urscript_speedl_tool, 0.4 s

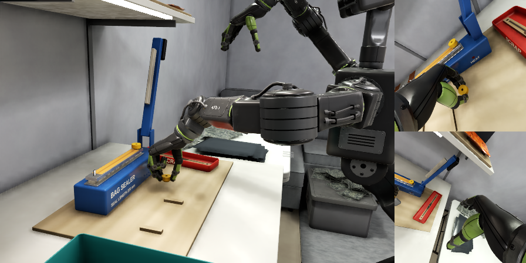R 140 -20 1044, 0 100 0, -87 0 49, 96, tips 15 -12 123, 21 106 124, 4 106 125, -13 107 122, -28 104 102. L -76 338 810, 0 100 1, 97 1 -25, 19, tips 15 -24 124, 23 -59 125, 6 -57 125, -10 -40 62, -21 -39 55. Base. Camera 385, 1 25 97, 100 -4 0

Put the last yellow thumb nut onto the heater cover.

speedl(in_tool([0.000, 0.000, 0.000, 0.00, 0.00, 0.00]), a=5) # right
rq_move(0) # right
set_thumb([0.000, 0.000, 0.000]) # right
set_index([0.000, 0.000, 0.000]) # right
set_middle([0.000, 0.000, 0.000]) # right
set_ring([0.000, 0.000, 0.000]) # right
set_little([0.000, 0.000, 0.000]) # right
speedl(in_tool([-0.005, -0.002, -0.047, 0.00, 0.00, -0.11]), a=5) # left
rq_move(244) # left
set_thumb([0.000, 0.000, 0.000]) # left
set_index([0.000, 0.000, 0.000]) # left
set_middle([0.000, 0.000, 0.000]) # left
set_ring([0.000, -0.002, -0.008]) # left
set_little([-0.001, 0.000, -0.004]) # left
set_base([0.000, 0.000, 0.000])
